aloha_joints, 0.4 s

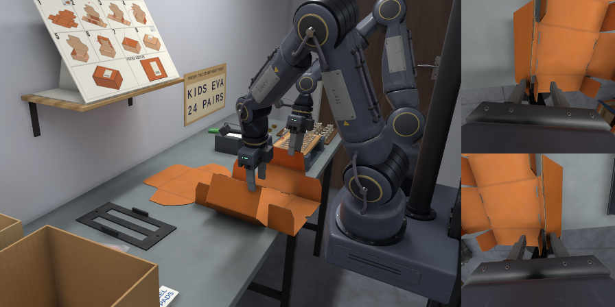R joints -8 20 0 121 -12 41 18, 371 -140 151, 0 20 -98, -1 -98 -20, 50. L joints -6 20 3 121 -15 41 20, 370 135 151, 0 -20 -98, 0 -98 20, 50. Torso joints 491. Base. Camera -51 1020 613, 46 -81 -37, -86 -51 3
[-0.108, 0.353, 0.061, 2.108, -0.253, 0.722, 0.356, 0.45, -0.146, 0.345, -0.001, 2.110, -0.218, 0.717, 0.321, 0.45, 0.491, 0.000, 0.000, 0.000]

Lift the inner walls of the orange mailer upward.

[-0.160, 0.402, 0.101, 2.097, -0.205, 0.679, 0.410, 0.45, -0.195, 0.392, 0.042, 2.104, -0.166, 0.668, 0.374, 0.45, 0.491, 0.000, 0.000, 0.000]
